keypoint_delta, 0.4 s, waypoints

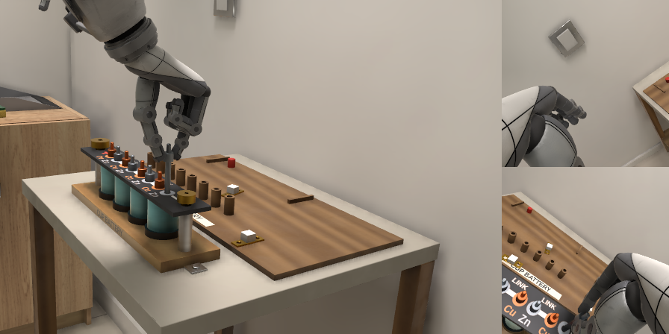R -97 202 745, -1 100 -1, 82 1 58, 2, tips 16 37 134, 17 61 135, 7 49 68, -11 47 60. L -364 38 1230, 0 100 0, -81 0 -59, 104, tips 9 10 133, 25 -112 135, 6 -113 135, -11 -113 131. Base. Camera 343, 2 28 96, 100 -7 0

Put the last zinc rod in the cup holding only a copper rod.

R500536500504501503496501498t501513496i502488495m500500500r500499500 L500500500 B500500500
